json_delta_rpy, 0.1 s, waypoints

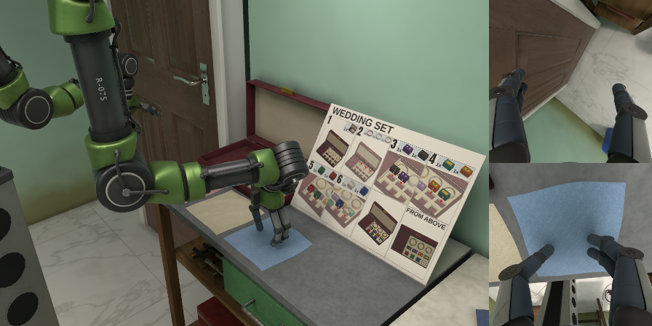R 376 -368 829, 0 0 -100, -40 -92 0, 50, tips 0 -34 145, 12 33 147, -12 33 147. L 596 221 905, 48 0 -88, -88 0 -48, 126, tips 0 75 145, 12 -74 147, -12 -74 147. Camera -424 -798 1514, 75 46 -47, 51 -86 -4

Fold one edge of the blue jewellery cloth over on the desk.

{"right": {"position": {"x": 0.2, "y": 0.5, "z": -9.6}, "rotation": {"roll": -0.1, "pitch": -0.1, "yaw": 0.6}, "grip": 0.40, "thumb": {"thumb_x": 0.0, "thumb_y": -0.8, "thumb_z": 0.0}, "index": {"index_x": 0.0, "index_y": 0.3, "index_z": 0.0}, "middle": {"middle_x": 0.0, "middle_y": 0.4, "middle_z": 0.0}}, "left": {"position": {"x": 0.0, "y": -0.5, "z": 0.1}, "rotation": {"roll": 0.0, "pitch": -0.1, "yaw": 0.0}}}
